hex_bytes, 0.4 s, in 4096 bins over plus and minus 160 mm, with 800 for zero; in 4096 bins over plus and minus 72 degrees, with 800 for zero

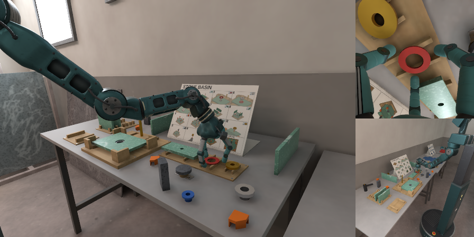R 101 354 704, 0 100 0, -98 0 20, 73, tips 0 -45 152, 39 23 152, -39 22 152. Base. Camera 383, -2 26 96, 100 7 0

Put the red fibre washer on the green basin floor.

7FA7FE7FD8008008009CB8008817FF78B7BA80286E7B77FF800800800
